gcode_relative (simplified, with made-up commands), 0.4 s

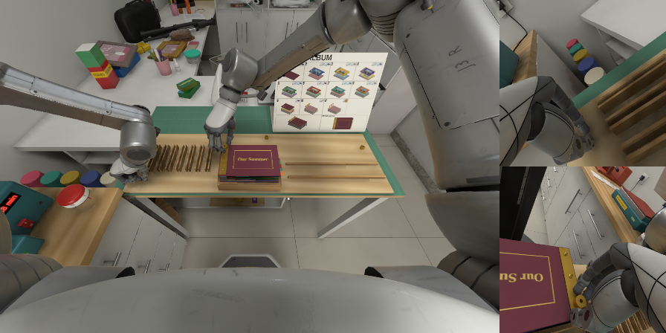R 511 84 113, 1 0 -100, -79 61 -1, 19, tips 16 33 134, 25 68 135, 7 68 135, -11 44 71. L 431 386 23, 0 0 -100, 0 -100 0, 0, tips 17 -42 133, 18 -61 134, 7 -47 79, -11 -44 69. Base. Head 0 55. Camera 127 0 536, 57 0 -82, 0 -100 0

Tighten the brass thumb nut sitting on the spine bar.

T1 G91 G1 X0.8 Y1.5 Z0.4 A0.2 B0.2 C43.6 S19.5
T2 G91 G1 X-0.2 Y0.7 Z-0.2 A0.0 B0.0 C0.0 S3.1
